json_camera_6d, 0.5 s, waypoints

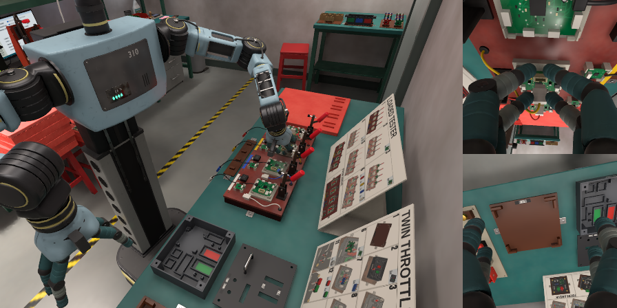R -253 197 487, 5 77 64, 59 -54 60, 112, tips 19 -66 131, 19 66 131, -19 66 131, -19 -66 131. L 187 -25 991, 29 41 86, -89 -21 40, 6, tips 19 11 131, 19 -12 131, -19 -14 132, -19 14 132. Base. Camera 707, -5 -77 -64
{"right": {"position": [-0.253, 0.197, 0.487], "rotation": [-0.808, -0.345, 0.477, 0.587, -0.540, 0.604], "gripper": 0.112, "thumb": [0.019, -0.066, 0.131], "index": [0.019, 0.066, 0.131], "middle": [-0.019, 0.066, 0.131], "ring": [-0.019, -0.066, 0.131]}, "left": {"position": [0.187, -0.025, 0.991], "rotation": [-0.350, 0.886, -0.306, -0.891, -0.214, 0.401], "gripper": 0.006, "thumb": [0.019, 0.011, 0.131], "index": [0.019, -0.012, 0.131], "middle": [-0.019, -0.014, 0.132], "ring": [-0.019, 0.014, 0.132]}, "base": [0.000, 0.000, 0.000]}

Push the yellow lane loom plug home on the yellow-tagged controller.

{"right": {"position": [-0.253, 0.197, 0.487], "rotation": [-0.808, -0.345, 0.477, 0.587, -0.540, 0.604], "gripper": 0.112, "thumb": [0.019, -0.066, 0.131], "index": [0.019, 0.066, 0.131], "middle": [-0.019, 0.066, 0.131], "ring": [-0.019, -0.066, 0.131]}, "left": {"position": [0.189, -0.020, 0.997], "rotation": [-0.320, 0.916, -0.243, -0.890, -0.202, 0.410], "gripper": 0.006, "thumb": [0.019, 0.011, 0.131], "index": [0.019, -0.011, 0.131], "middle": [-0.019, 0.008, 0.121], "ring": [-0.019, -0.008, 0.122]}, "base": [0.000, 0.000, 0.000]}
